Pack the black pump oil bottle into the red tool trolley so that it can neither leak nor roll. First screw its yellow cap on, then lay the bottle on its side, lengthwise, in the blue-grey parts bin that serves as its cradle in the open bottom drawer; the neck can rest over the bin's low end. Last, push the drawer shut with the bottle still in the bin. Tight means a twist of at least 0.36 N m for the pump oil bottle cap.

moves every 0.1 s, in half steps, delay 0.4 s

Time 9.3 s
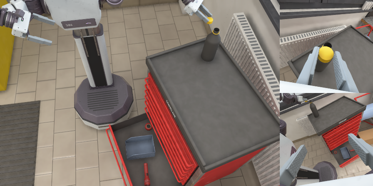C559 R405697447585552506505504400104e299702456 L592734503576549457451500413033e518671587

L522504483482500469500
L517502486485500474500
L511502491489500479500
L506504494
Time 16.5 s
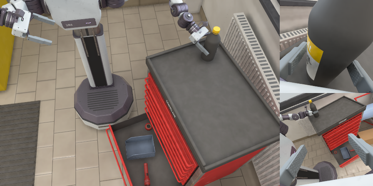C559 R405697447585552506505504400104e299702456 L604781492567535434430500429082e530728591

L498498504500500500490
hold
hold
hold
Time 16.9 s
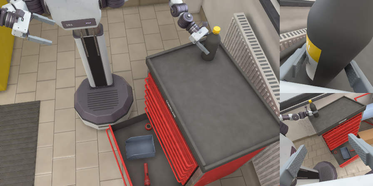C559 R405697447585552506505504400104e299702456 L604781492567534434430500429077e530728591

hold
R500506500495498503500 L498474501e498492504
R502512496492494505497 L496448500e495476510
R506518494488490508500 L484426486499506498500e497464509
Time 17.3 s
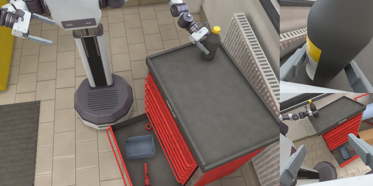C559 R405697447585552506505504400104e299702456 L604781492567534434430500429076e530728591

R505522490484490508494 L464426471499512498500e499466506
R507528486480488510500 L439444446499520498500
R509532485480486513500 L419470429499528498500
R512534485478484514500e525478484 L407488417499532498500
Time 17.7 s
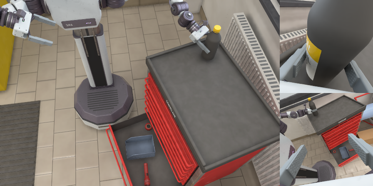C559 R406698447584554506507500400102e301701454 L604776492567535434430500429076e530724593

R515536483476482515495e522468490 L406494416499534498500
R514538484476482515500e522470490 L401494416498534501500
R512538485476482515496e524472489 L397496421498536501500
R511536484478480514500e527470490 L392496424500536500500
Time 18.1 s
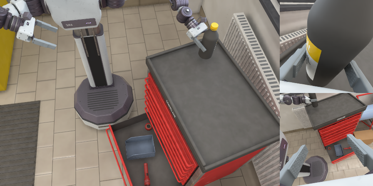C559 R408704444579561506517489402098e305698451 L592767481556535425420500440076e531721591

R513536482479480516500e528466492 L391496427499536498500
R513536482479478516500e533468488 L390494428500536500500
R513536482479478516495e535472487 L390494433500534500500
R513536482479478516500e536474486 L388494436500536500500
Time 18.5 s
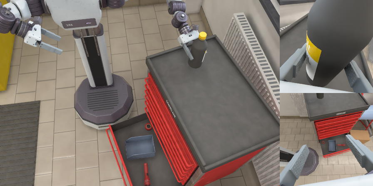C559 R412712440572570506530476408090e309692449 L573767464538534414408500460076e536721585

R513536482479478516496e537472488 L385496439497536499500
R511536484481478515500e539474487 L384494441497536499500
R513536482481476515500e542474487 L382494445500536500500
R513536482484476515500e545476488 L382496450500536500500
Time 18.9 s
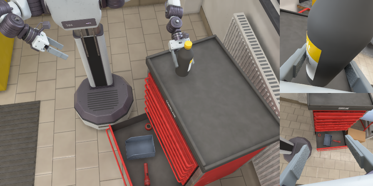C559 R415719436563578506547468418084e316686447 L552767450516535408402500482076e542721575

R513534482484476515495 L380498454500536500500
R511534484484476515500e547476489 L379500456498536501500
R511534484484476515496e550470492 L379500459500536500500
R511534484486474516500e552474493 L377504465500536500500
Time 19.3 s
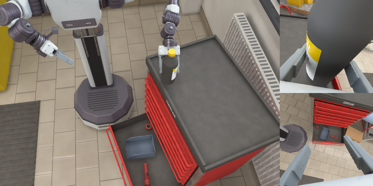C559 R418726432554584505562464431081e323681445 L530767438494535406400500507076e548721562

R512536485486474516500e556480490 L377508467499536498500
R512536485486474516500e557480492 L377518472497534499500
R509536485486474516495e556474498 L381528474500534500500
R507536486489472516500 L384542479500532500500
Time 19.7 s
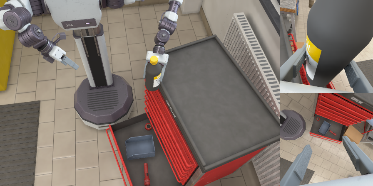C559 R421734428544590504577465446073e332676444 L507768429471535411405500531076e553720545

R507536488489472516496 L389548483500532500500
R505536490491472515500 L391558486500530500500
R503536491491472515500 L394562490500530500500
R502538492491472515500 L395564492500528500500
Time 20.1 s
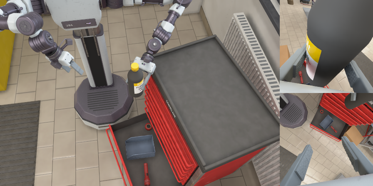C559 R424741424533594503588471464068e343672443 L484773423451534420415500552076e553720523

R500540496491472515495e555492500 L399564494500528500500
R499540498494472516500e556482507 L398564497500528500500
R497540499494474516497e566458524 L396564498500528500500
R496538500495476515500e569446537 L397562499500528500500
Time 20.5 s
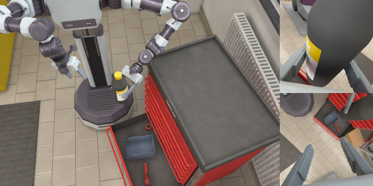C559 R425748422522598503596479483064e353671441 L463785420436534431427500568076e548727501

R492534503497476514500e572448542 L398562501499528498500
R492528503498478511500e567462538 L401562502499526498500
R492524503497482509497e560474530 L406558501499524498500
R492520503498486508500e551484524 L420548501500520500500
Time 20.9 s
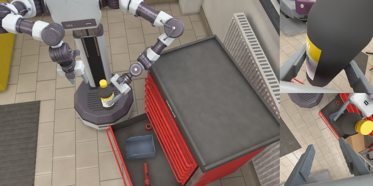C559 R426757420510599501599490502057e364664445 L443798418424534445441499581076e537736484

R494514502499490506500e541492516 L442534502500516500500
R497508502498494504500 L469518503
hold
hold
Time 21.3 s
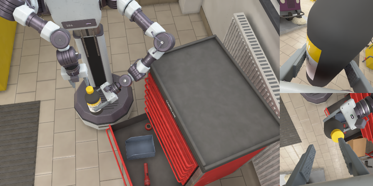C559 R425763420502600501599498516054e376658452 L424810418415534459457500590076e524745472

R498498504 L499496503
hold
hold
hold
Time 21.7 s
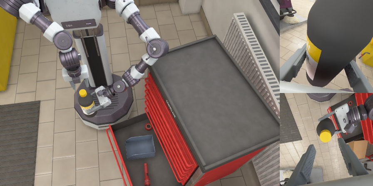C559 R424764420500600500598500520054e379657454 L418814418413534464461500592076e521747469

R493498504
L498498501
hold
hold
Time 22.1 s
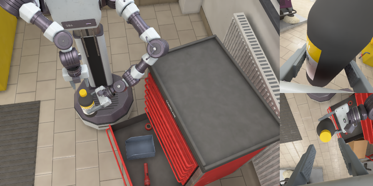C559 R424764420500600500598500520054e379657454 L418814418413535464461500592076e521747469

hold
R498524501 L499496503
R498548501
R498564501
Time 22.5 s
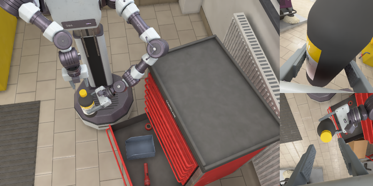C559 R424764421500600500598500520054e378657454 L418814418413534464461500592076e520747469

R500560500
R498552501
R498540504
R496524505
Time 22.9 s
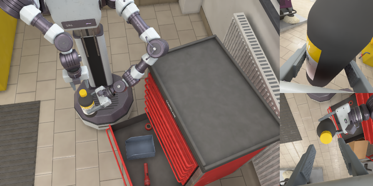C559 R424769421500600500598500520054e379659452 L418814418413534464461500592076e521747469

R498508504
hold
R497498502500500500460
R497498502500500500460
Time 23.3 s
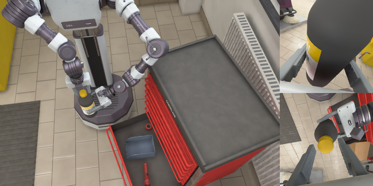C559 R424780420500600500598500520054e382666447 L418814418413535464461500592076e521747469

R497498502500500500460
R498498504500500500460
R498498504500500500460
hold
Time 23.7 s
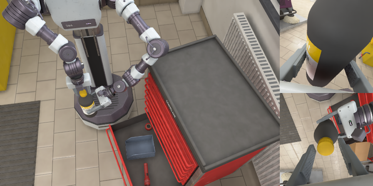C559 R424781420500600500598500520052e382667447 L418814418413534464461500592076e521747469

hold
hold
hold
hold
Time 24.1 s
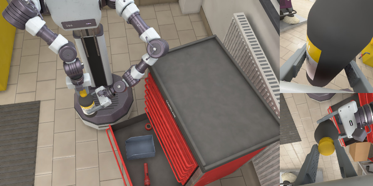C559 R424781420499600500598501520035e382667447 L418814418413534464461500592076e521747469

hold
hold
R499496503
hold
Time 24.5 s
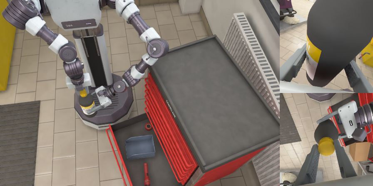C559 R424781420499600500598501520034e382667447 L418814418413534464461500592076e521747470

hold
hold
R498498504501522497500
R498498504501550497500
R498500504499584498500e478526476
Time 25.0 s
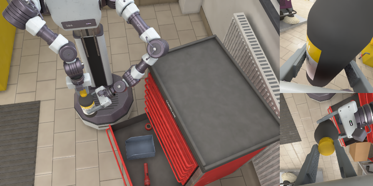C559 R424781420499600500598501520034e382667447 L419814418413534464461500592076e521747470

R499500503500604500500e468542466
R499500503502618499500
R498500501501622497500
R498500504499622498500
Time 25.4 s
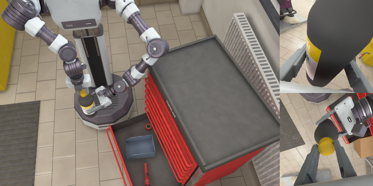C559 R424781420500600500600500491034e380668445 L419814418413534464462500592076e521747470

R498500504499620498500
R499500506499622498500
R499500503499624498500 L497496502500500500500
R499500503500622500500
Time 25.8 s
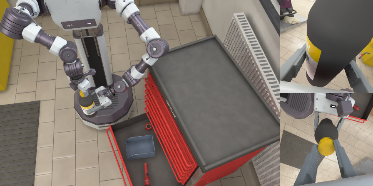C559 R424781420499600500562500422034e375675440 L419814418413534464461500592076e521747469

R498500501500622500500
R499500503499622498500
R498500504499620498500e491524489
R498500504499620498500
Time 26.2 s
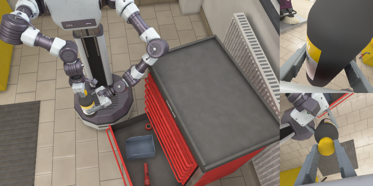C559 R424781420499600500495500400034e372679438 L418814418413534464462500592076e521747470

R498500504499622498500e496518493
R498500504500624500500
R499500503500622500500e498518494
R499500503502622499500e501508497
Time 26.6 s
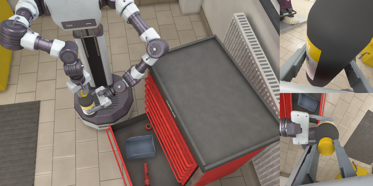C559 R424782420500600500424500435034e370684435 L418814418413534464462500592076e520747470

R499500503501622497500 L498496501
R499500506500622500500e501508497
R499500506500618500500e506498501
R499500506502606499500
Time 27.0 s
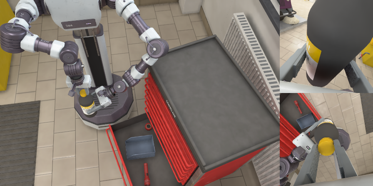C559 R424782420500600500402500522034e369687434 L418814418413534464462500592076e521747470

R500500504501592497500e499506498
R499500503499576498500
R499500503499566498500e504496502
R499498503501558497500
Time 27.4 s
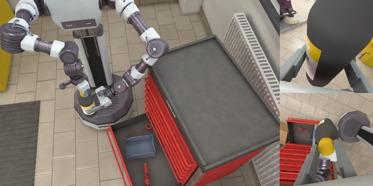C559 R424782420499600500446500584034e370687434 L418814418413534464462500592076e521747470

R499498503501548497500
R497498502500532500500
hold
hold
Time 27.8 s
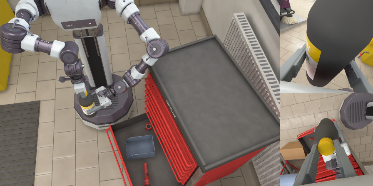C559 R424782420499600500483500599034e370687434 L418814418412534466463500593076e520747469

hold
R498498504500540500500e502502499 L501496502500496500500
R498498504500572500500e506496501
R498498504502564499500 L498496501498496501490
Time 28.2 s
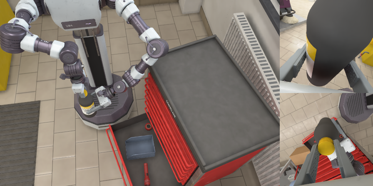C559 R424782420500600500500500600034e369688434 L418814418413534465463500593076e520747469

R497498502502534499500
hold
R499498503
hold
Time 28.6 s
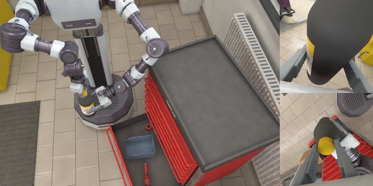C559 R424782420500600499530501595035e370687434 L418814418413534465463500593074e520747469

hold
hold
hold
R498498504500504500525
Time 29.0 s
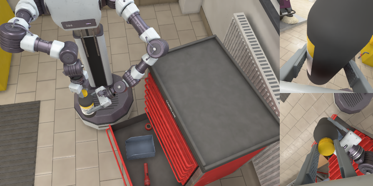C559 R424782420500600500533500594034e370687434 L418814418413534465462499593074e520747469

hold
hold
R498498504502504499500 L498496504500500500500
hold
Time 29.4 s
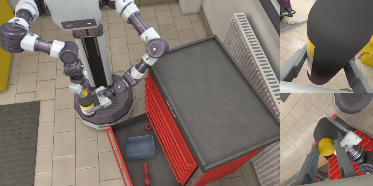C559 R424782420500600500533501594035e370687434 L418814418413534465462499593074e521747469

R497500502 L498496501500502500500
R497490502500500500505
R497472502e503480508
R498452504500500500510e501466513 L498496504
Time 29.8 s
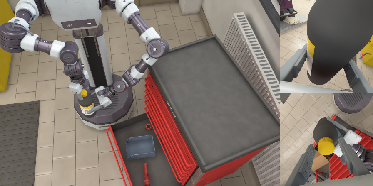C559 R424782420500600500535500594060e369687434 L418814418414534463461500592074e521747470

R498440504
R498438504500500500506 L503500505502500496500
R497446502e503456519 L513508501504500488500
R490458499498496497500e489458519 L522516500508500478500
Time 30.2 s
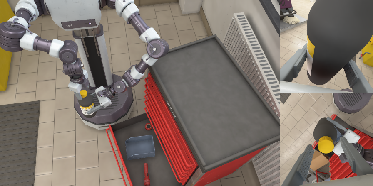C559 R424778420500600500535500594069e369684435 L418814418413534464461500592074e520747469

R476462496496490491500e459466514 L532522501512500471500
R457460492492482484506 L538528504515500464500e501456483
R436454486489476479500 L542528502516500461500e495458482
R424456482487474475506 L540528503516500461500e489462479
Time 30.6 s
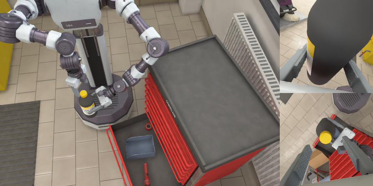C559 R424768420500600500535500594075e369678438 L420816418415539465461500592074e521746469

R419462481485472474500 L542528502516500461500
R414472481485472474505 L544528502516500461500e474468471
R410478479484472475500 L549526502516500461500e474476474
R410484479482472476504 L547526503516502461500
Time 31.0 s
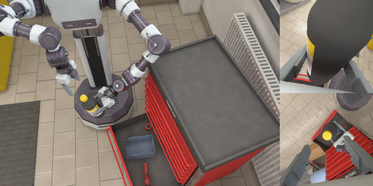C559 R416760418511599495523502597082e355671441 L428822418427562470461500592074e521737466

R410484479480472477500 L548526505516502461500
R409484480479472478504 L545524504516504461500e451480465
R409484480476474477500 L546524506514504463500e451490468
R412486481476474477504 L546524506516506461500e443496467
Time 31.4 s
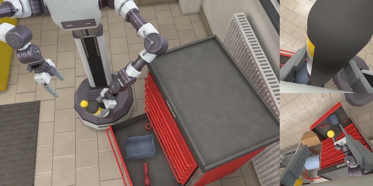C559 R397755413532594488503512599094e320676450 L438829418449583479462500592074e516729460

R414486481477476479500 L549522506514506463500e437496464
R424484482479480482500 L554522503514508463500e433494467
R439488487481484486500 L564528504514512463500e433504469
R464490492486490490500 L575534502513514465500e443522477
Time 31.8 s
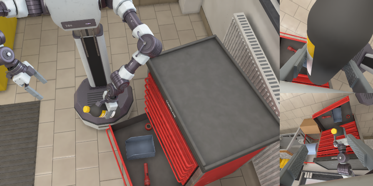C559 R379752408549585482488527595102e297686463 L447834419471595490464500593074e507726454

L592546503512518466500e460546490
R498496501 L605552501511520469500e469556496
L607554500510520472500e473562503
L597546499508518476500e472556501
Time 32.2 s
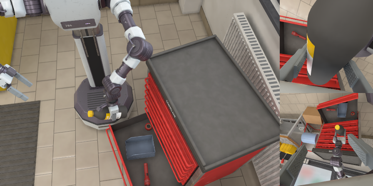C559 R366750405560577478481540589102e287694473 L458840419496600500471498596074e496727449

L575536499506516480500e474550505
L549520499503512486500e479536501
L524508501
hold
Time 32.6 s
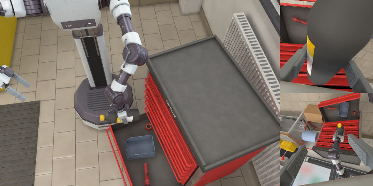C559 R366750405560576478481541589102e287694474 L478851418515599507483495598074e492737449

L502496503
hold
hold
hold
